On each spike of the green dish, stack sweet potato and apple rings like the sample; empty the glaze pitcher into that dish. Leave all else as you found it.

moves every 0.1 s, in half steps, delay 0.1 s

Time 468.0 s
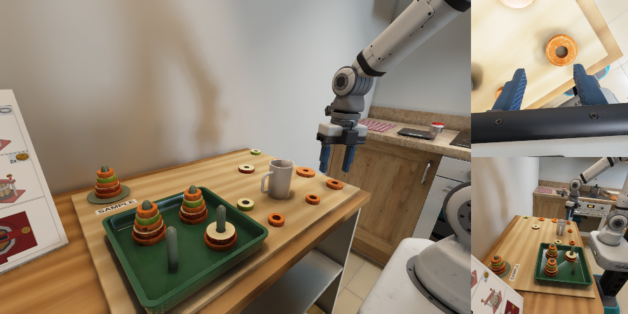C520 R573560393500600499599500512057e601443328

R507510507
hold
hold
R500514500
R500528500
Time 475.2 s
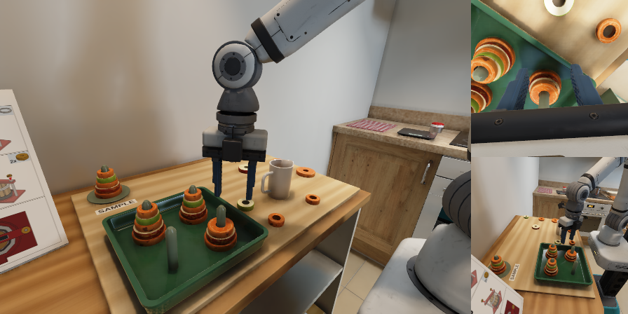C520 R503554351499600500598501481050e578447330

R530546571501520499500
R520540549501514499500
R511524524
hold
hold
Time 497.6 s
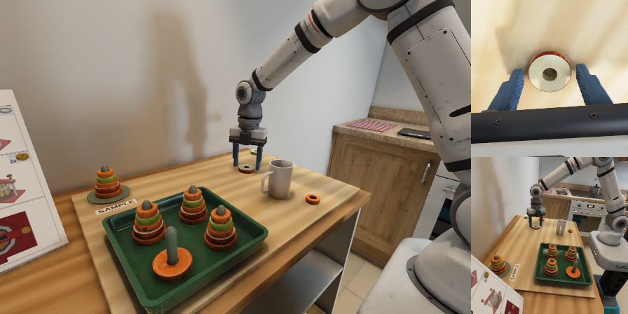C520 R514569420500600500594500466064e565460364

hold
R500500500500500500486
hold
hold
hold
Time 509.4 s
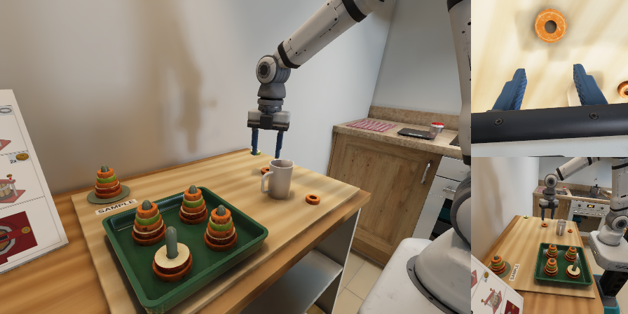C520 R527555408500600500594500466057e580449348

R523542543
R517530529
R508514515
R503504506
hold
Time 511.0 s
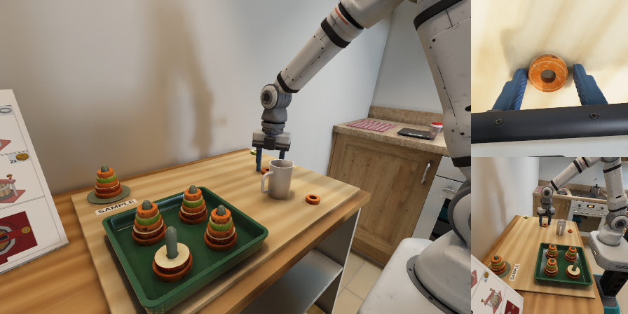C520 R531570416500600500594500466056e575454359

R500500500
hold
hold
R497476497
R494450492
R486424474
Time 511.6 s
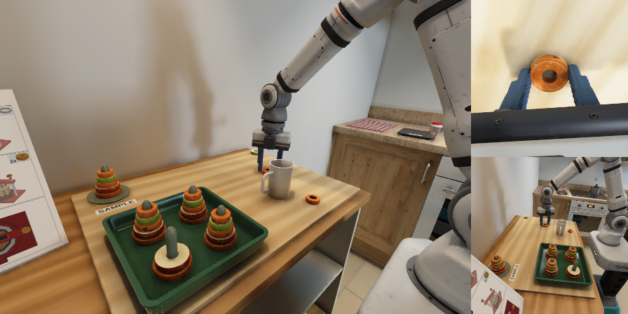C520 R531569416500600500594500466045e576454358

R477414454
R465418435
R457432420
R452452410
R448468403
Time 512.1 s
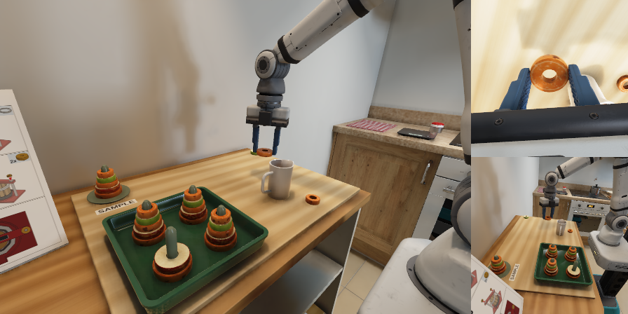C520 R524549402500600501594500466045e582448344

R445482400
R445490400
R446496399
R446500396
R446506396
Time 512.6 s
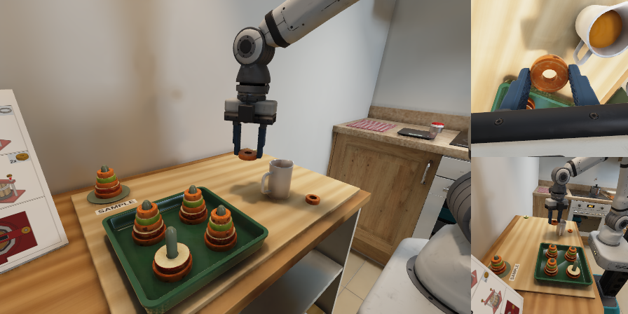C520 R509544376500600501594500466045e582446335

R445508398
R445508398
R445510398
R445510398
R446510399
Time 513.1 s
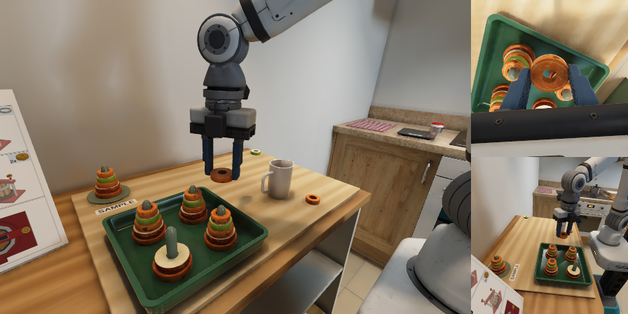C520 R495545349500600501594500466045e576447329

R445508400499500499500
R448506403
R456504418
R468504440
R483502468
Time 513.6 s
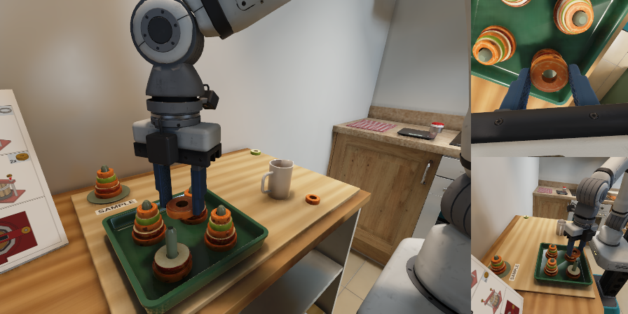C520 R481547324501600500594500466045e565451323

hold
hold
hold
R500510500
R500522500
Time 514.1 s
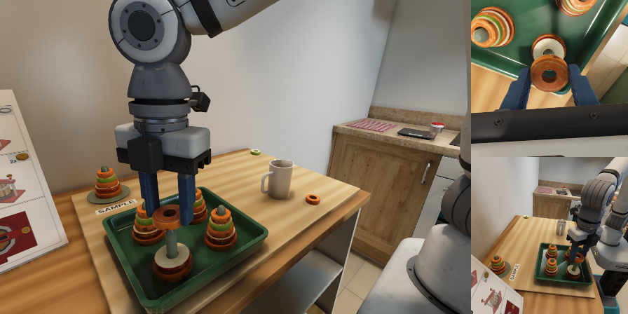C520 R479547320500600500594500466045e563452322

R501538501
R500548500
R500554500
R500552500
R500536500
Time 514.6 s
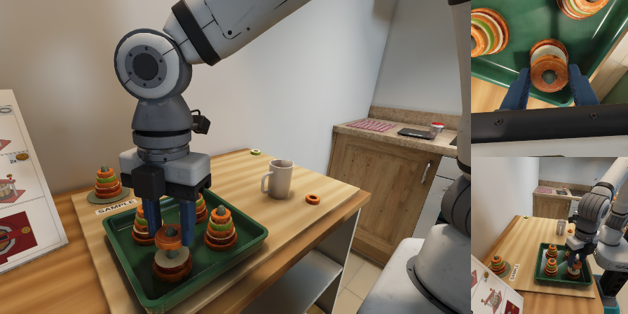C520 R479557320500600500594500466045e559454322

R501518501501500501509
R501506501
R500502500500500500500
hold
hold
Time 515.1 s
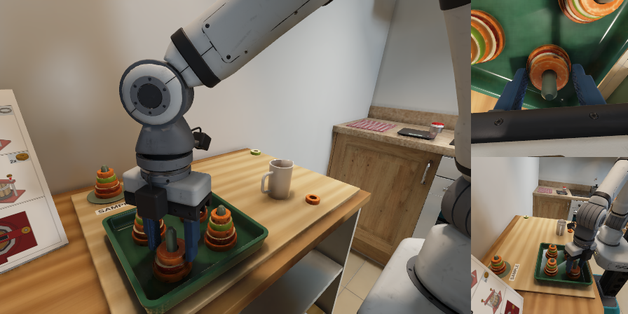C520 R479563321500600500594500466054e557455322

hold
R501478501500500500496
R503456508
R510440534
R518438557
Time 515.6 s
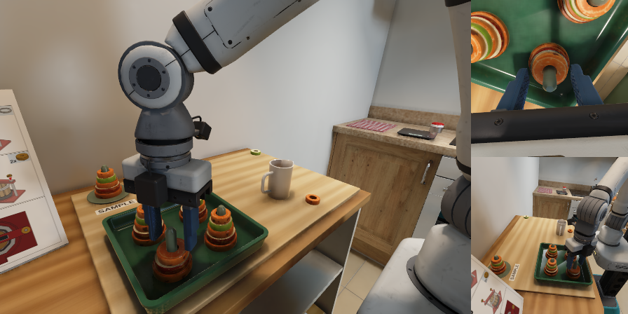C520 R479557322500600500594500466050e559454322

R524446580
R529458592
R531474599500500500500
R533486603
R533496603
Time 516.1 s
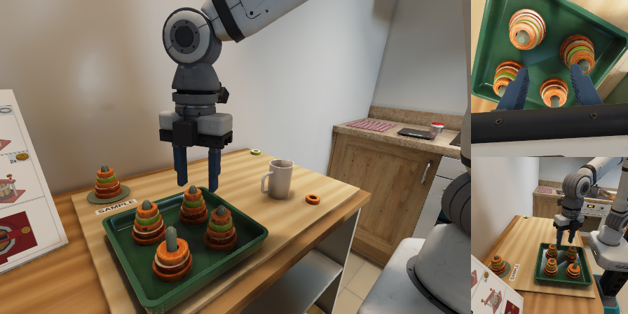C520 R487546345500600500594500466050e569450328

R533504603
R533512603
R533518603
R531522602
R532524601
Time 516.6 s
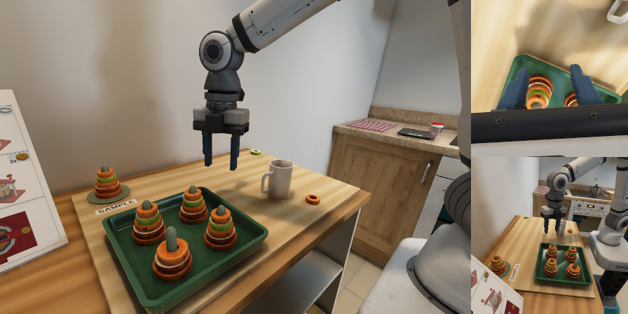C520 R496548372500600500594500466050e571450336

R532522601
R532522601
R531520602
R532520601
R534518602
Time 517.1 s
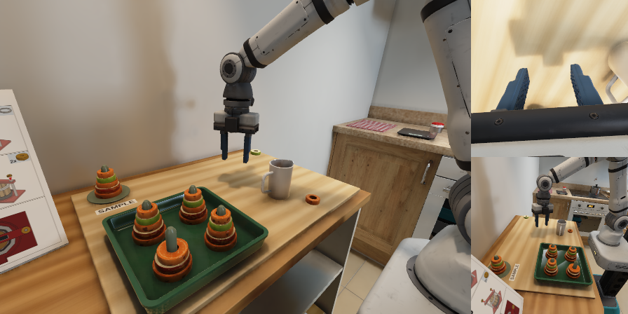C520 R504554399500600500594500466050e569453348

R534516602
R531514602
R531514602
R534514602
R534512602
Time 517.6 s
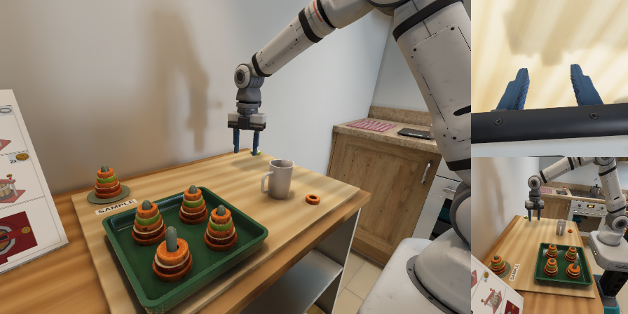C520 R513558426500600500594500466050e568459362

R534512602
R531512602
R532512601
R531512596
R526510578
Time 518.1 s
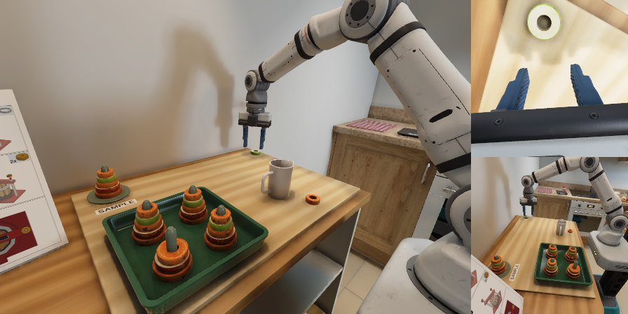C520 R522561453500600500594500466050e567469378

R518508557
R510504531501500501500
hold
hold
hold
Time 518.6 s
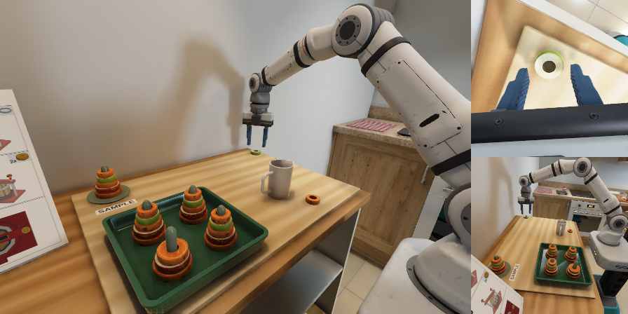C520 R525563463500600500594500466050e568475387

R500514500
R499528499
R500534497
R500532497
R501520499
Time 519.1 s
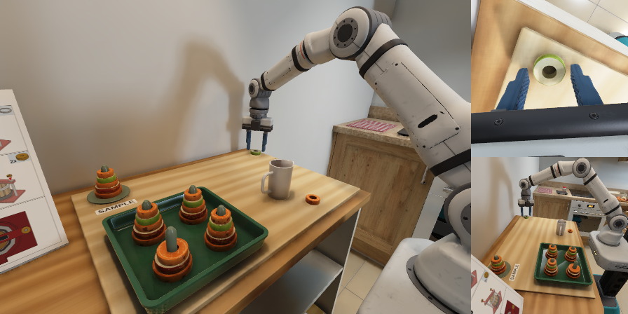C520 R525568463500600500594500466050e567476388

hold
hold
R500498500500500500486
hold
hold
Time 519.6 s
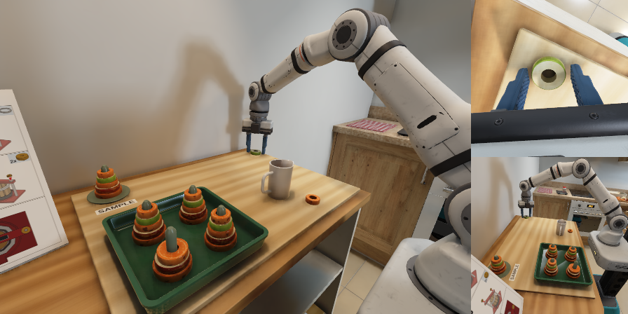C520 R525570463500600500594500466050e567477388

hold
hold
hold
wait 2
R500482497
R497462489
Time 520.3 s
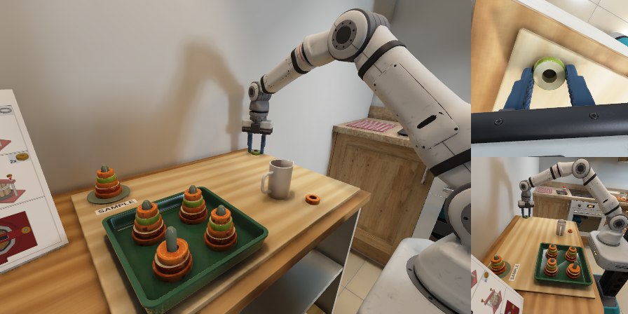C520 R525570463500600500594500466039e567477388

R490442469500496500500
R482434446500492500500
R476438426500490500500
R472450412499490499500
R469466404499488499500
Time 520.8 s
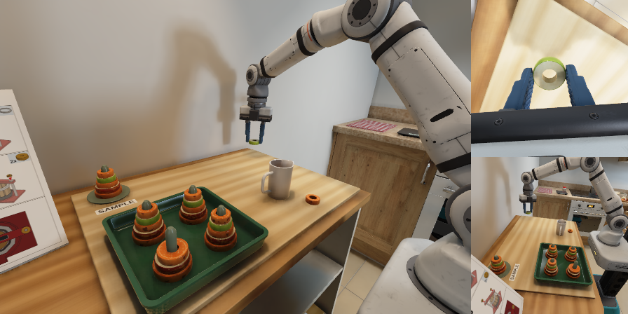C520 R521555450500600501596500472039e568468379

R468478399500486500500
R467488397499486501500
R467492397499488501500
R467496397499488499500
R467496397500486500500
